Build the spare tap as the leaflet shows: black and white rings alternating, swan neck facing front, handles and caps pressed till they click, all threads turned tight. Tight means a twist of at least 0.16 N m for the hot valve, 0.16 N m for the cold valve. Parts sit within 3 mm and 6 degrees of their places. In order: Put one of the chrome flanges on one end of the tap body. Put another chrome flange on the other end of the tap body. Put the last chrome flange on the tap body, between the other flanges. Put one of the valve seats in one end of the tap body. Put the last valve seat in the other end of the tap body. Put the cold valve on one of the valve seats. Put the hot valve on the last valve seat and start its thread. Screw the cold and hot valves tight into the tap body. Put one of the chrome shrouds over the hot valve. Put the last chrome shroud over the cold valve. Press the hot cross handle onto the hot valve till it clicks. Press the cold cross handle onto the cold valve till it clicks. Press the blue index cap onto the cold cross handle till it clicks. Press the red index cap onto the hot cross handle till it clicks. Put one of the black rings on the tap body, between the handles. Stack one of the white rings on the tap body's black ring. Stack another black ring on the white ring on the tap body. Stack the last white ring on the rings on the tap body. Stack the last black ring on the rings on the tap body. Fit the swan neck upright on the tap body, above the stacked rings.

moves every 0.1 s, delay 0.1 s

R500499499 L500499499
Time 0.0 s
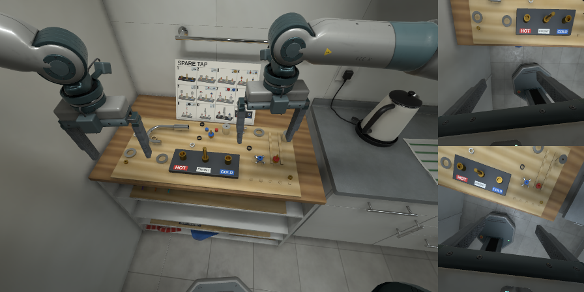C550 R533600343500600500600500505128e617536328 L437601330500600500600500505128e372493293 E497550

B503497499
B509490498
B518479496
B527469494
B535460491
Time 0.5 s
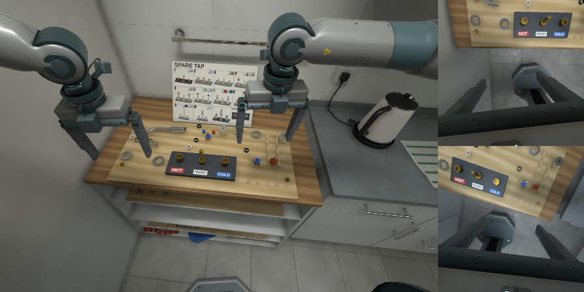C550 R534600344501600500600499505128e619536330 L438601331501600500600499505128e374493295 E497550

B540454490
B543450489
B543450489
B541453490
R499498496 B537458491
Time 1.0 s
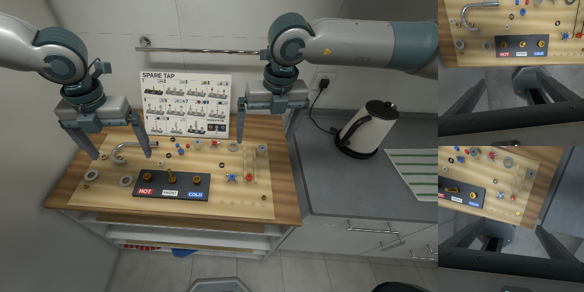C550 R533600343500600500600500505128e616535328 L437601329500600500600500505128e371493292 E497550

B531465492
B523473494
B514483496
hold
hold
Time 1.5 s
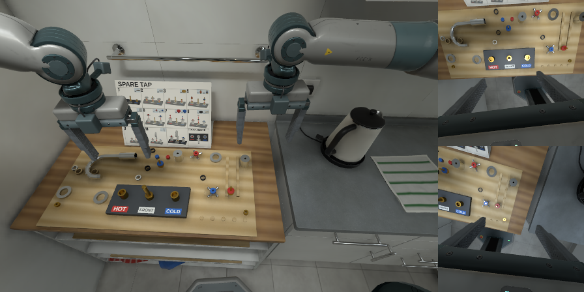C550 R533600342500600500600501505128e615535327 L437601329500600500600500505128e370492291 E497550

hold
hold
hold
hold
hold
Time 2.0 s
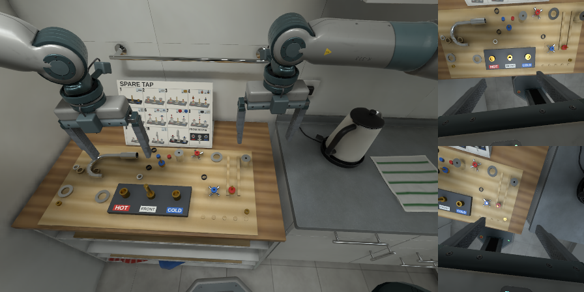C550 R533600343500600500600500505128e617536328 L437601330500600500600500505128e372493293 E497550

hold
hold
hold
hold
hold
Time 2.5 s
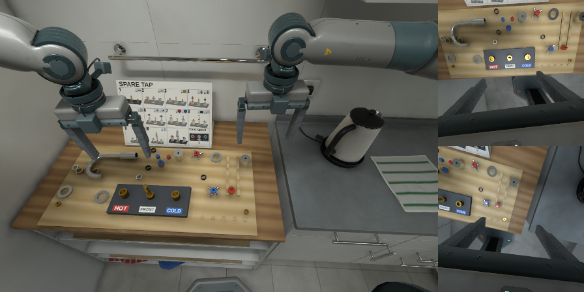C550 R533600343500600500600500505128e617536328 L437601330500600500600500505128e372493293 E497550

hold
E512503
E538509
E569516
E592521
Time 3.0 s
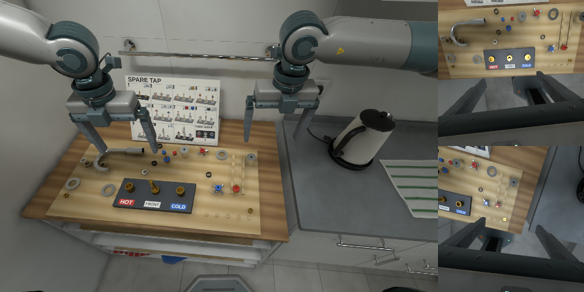C552 R546600339500600500600500494128e627535315 L449601337500600500600500493128e380492308 E504552

E594522
E574517
hold
hold
hold
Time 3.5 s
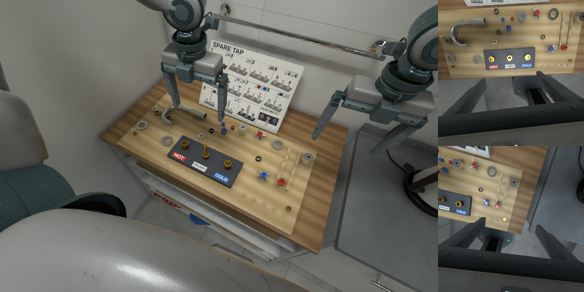C556 R581598319500600500591500459128e649534268 L489599350500600500591500459128e414491347 E524556

hold
hold
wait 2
R499513502 L497513501e496519510
R498528507500501500500 L493528504500501500500e489539517
R496545517 L485544509e479562522
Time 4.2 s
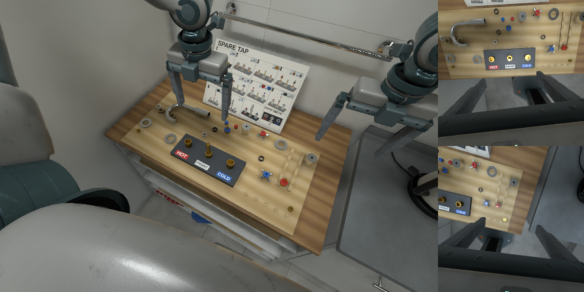C556 R581602320500600500591500459128e648536268 L489603351500600500591500458128e414496351 E524556

R493553528500502500500 L478552515500502500500e469572518
R491556535 L471554519e464577511
R490555539501502500460 L468554521501502500460e463574504
R491553540501502500460 L466552522501502500460e465562497
R491552542501503500460 L466551522501502500460e468553493
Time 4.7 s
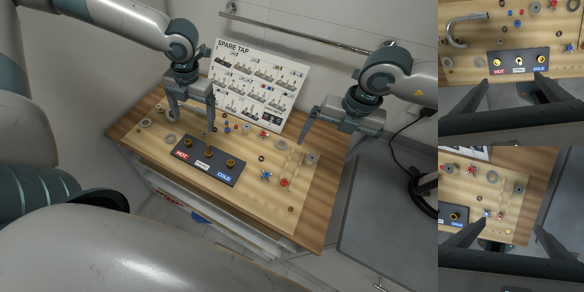C557 R578625333500600499590500456095e642549277 L478626359500600499590500456088e399526354 E524556

R491552543501503500469 L465550523501502500476e474543491
R491551545 L465549523501502500500e479533491
R491551546502502500500 L465549524501502500500
R491550546502502500500 L464549524501502500500e485528492
R491550546 L464548525501502500500
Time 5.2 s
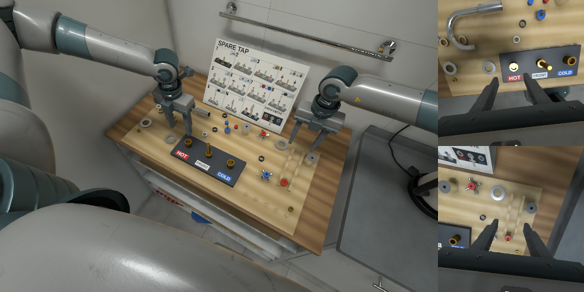C556 R574648353500600499588500453064e628563290 L463647369500600500588500453064e390541350 E524556

R491549545501502500500 L464547524501502500500
R492544540501502499500 L468542522501502500500
R494538534501502499500 L473537518501502500500
R496529524502502500500 L481529512
R498521516502502500500 L488521507500501500500
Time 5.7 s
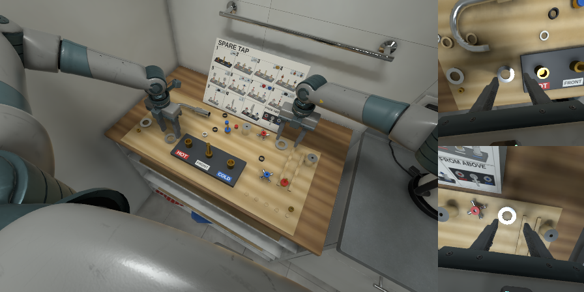C557 R571666369500600499587499451064e612574299 L450666378500600500587500451064e387549347 E524556

R499511508 L495511503500501500500
L499504501
hold
hold
hold
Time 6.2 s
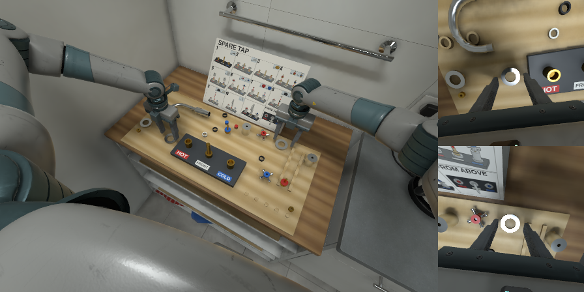C557 R571669372500600500586500450064e609576300 L448669380500600500586500450064e387551348 E524556

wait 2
R501498498 L501498498
L501497497
hold
R501498498
hold
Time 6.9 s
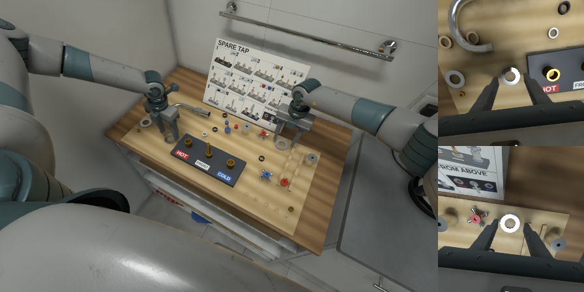C557 R571669372500600500586500450064e609575300 L448669379500600500586500450064e387551347 E524556

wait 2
L499503499
L498507498
L498514498
L499518498
L500518499501500500500
L500514499
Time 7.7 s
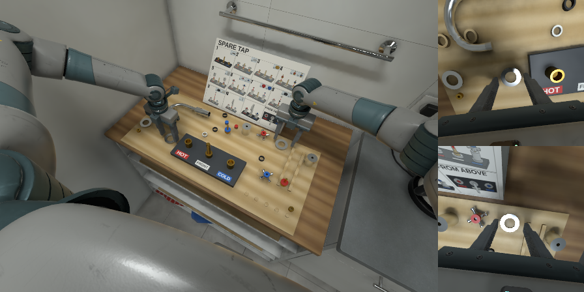C557 R571669372500600500586500450064e609575300 L448674379500600499586500450064e389554348 E524556

L500508499
hold
hold
hold
L501499498
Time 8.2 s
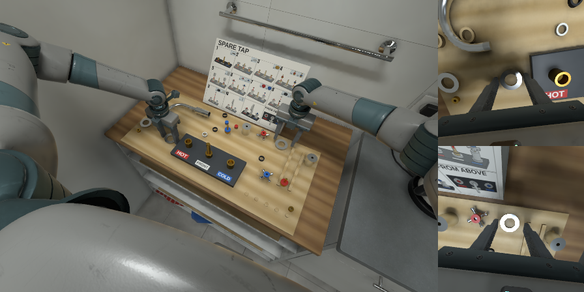C556 R571669372500600500586500450064e609575300 L448676380500600500586500450064e389555349 E524556

L501497498
hold
hold
hold
L500498499
L500498499500500500475
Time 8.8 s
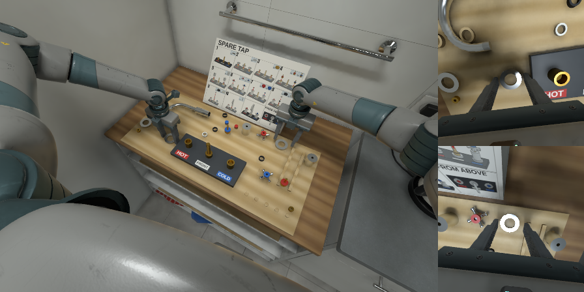C557 R571669372500600500586500450064e609575300 L448676379500600500586500450064e389555348 E524556

hold
hold
hold
L501491499
L501477498
L506464496
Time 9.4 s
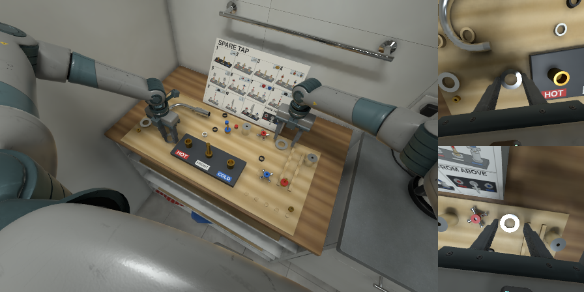C557 R571669372500600500586500450064e609575299 L448674379500600500586500450053e388553348 E524556

L514456491
L526460485e505483505
L536469480
L542482478
L543494477
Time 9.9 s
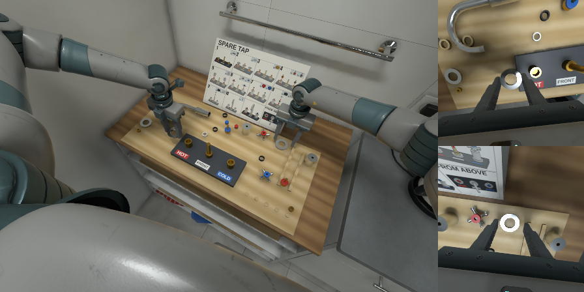C556 R571669372500600500586500450064e609575300 L459659374500600501586500450053e389547349 E524556

L536503479
L527509484
L517508490
L508505494
L503501497
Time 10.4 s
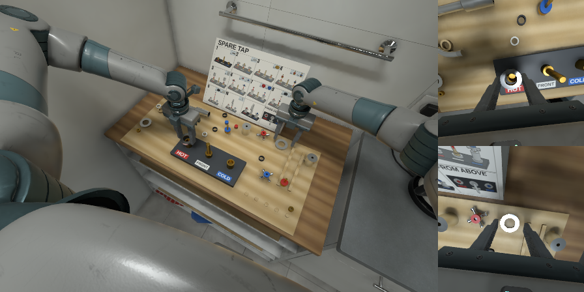C557 R571669372500600500586500450064e609575299 L469661368500600500586500450053e397550354 E524556

hold
hold
R499508497500500500497 L500501498
R498516496 L501504498
R498519495 L501507498
R499514497 L501508499
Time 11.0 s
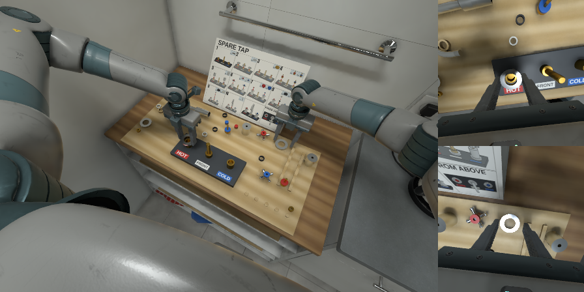C556 R570672371500600500586500450061e608578299 L470663368500600500586500450053e398551354 E524556

R500510498 L500505498
R500508499 L500502498
hold
hold
R500501498
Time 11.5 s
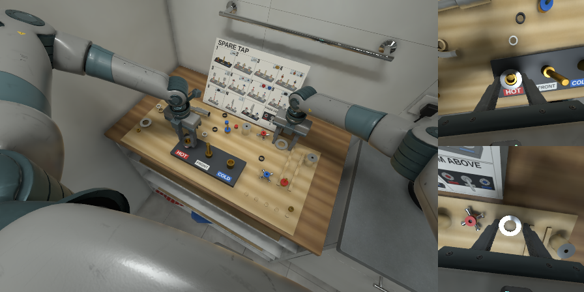C556 R570676371500600500586500450061e607580299 L470665367500600500586500450053e398552354 E524556

hold
hold
R500499498 L501508499
R500497498 L501516499e510508504
L500518499e510508504
L500512499
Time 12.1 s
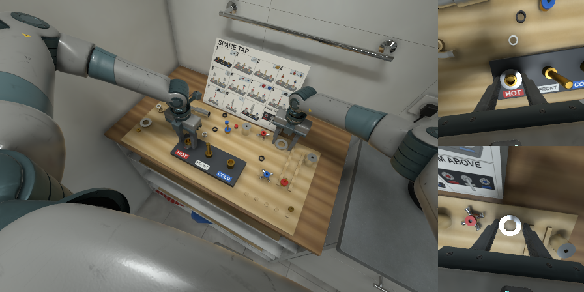C557 R570676371500600500586500450061e607579299 L470669367500600500586500450053e400554355 E524556

L500506499
hold
hold
R500499499500500500478 L500500498500500500514
hold
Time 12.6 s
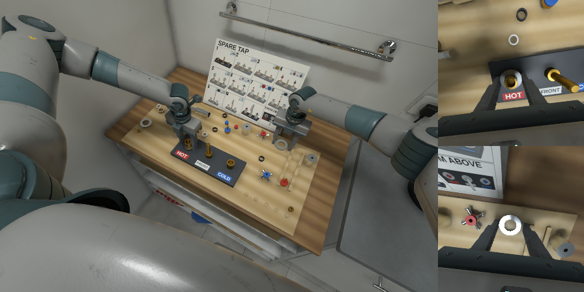C556 R570676371500600500586500450052e607579299 L470671368500600500586500450053e400555355 E524556

hold
hold
R500497498 L501496499
R496487496 L501484499
R490476493 L498471501
R476470487 L485465509
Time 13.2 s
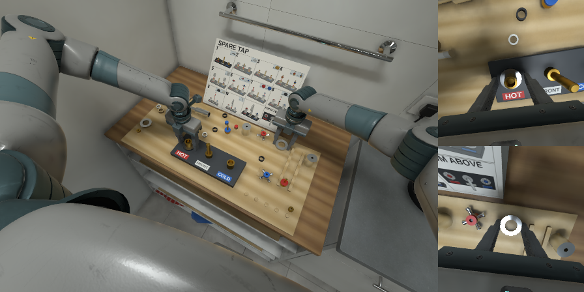C557 R569674370500600500586500450051e608578299 L470669367500600500586500450067e399553355 E524556

R462472479 L470469517
R452477474 L456480527e470485483
R448481473 L448491531
R447484473 L446499534
R447486472 L446502534
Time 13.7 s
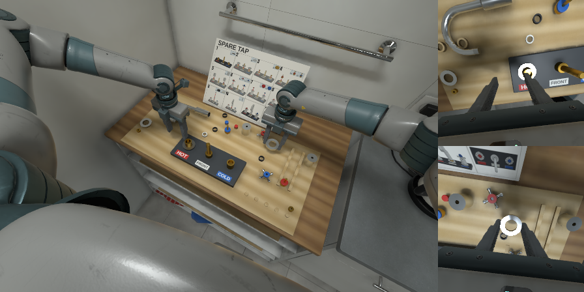C556 R552664362501600500586500450051e607573302 L455659377501600500586499450067e386547347 E524556

R447487472 L446504534
R448488471 L445506533e486500489
R447490472 L446508534
R447492472 L447509533
R451497474 L452512530
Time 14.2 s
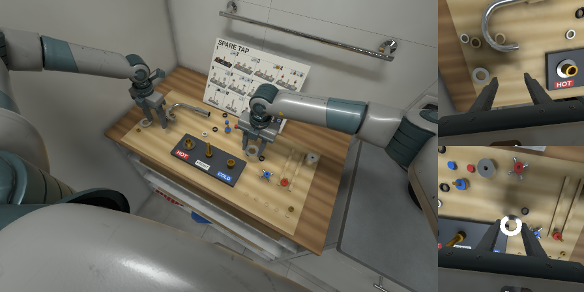C556 R529659350501600500586500450051e598573306 L431662392501600499586499450067e380548342 E524556

R456501477 L459513525
R468506482 L471513518
R480509488 L482512511
R492508493500499501500 L492508505
R497504497
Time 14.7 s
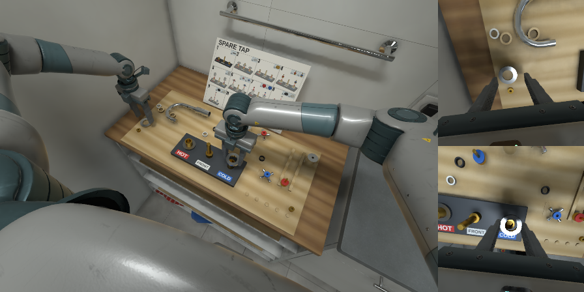C557 R514660343501600500586499450051e590576308 L417668402501600499586499450067e380551342 E524556

hold
hold
hold
R500501499500501500500 L499508499
R500504500 L499516499
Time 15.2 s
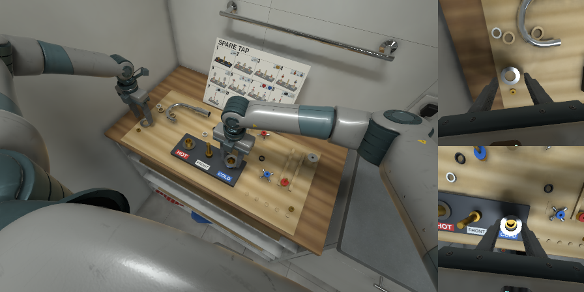C556 R513661343500600500587500450051e590577308 L416669402500600500586500450067e380552342 E524556

R500507500 L499517499
R500508499 L500512499
R500506498 L500507499
L501505499e508502506
hold
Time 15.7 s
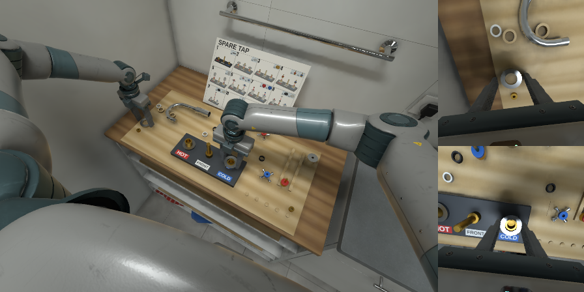C557 R513664343500600500586500450051e589578308 L416675402500600500586500450067e383555343 E524556

hold
L500499499
L500499498501499500472
hold
R501498499
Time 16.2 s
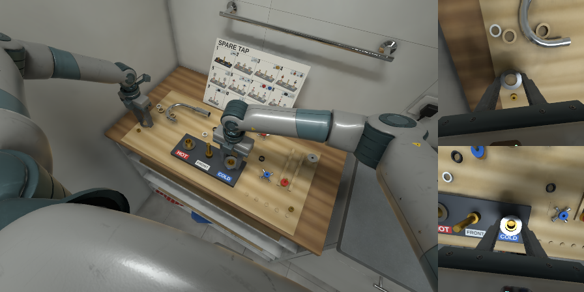C557 R513665343500600500586500450051e589579307 L416676402500600500587500450052e383554344 E524556

hold
hold
hold
R500508499
R500516499
R500519498
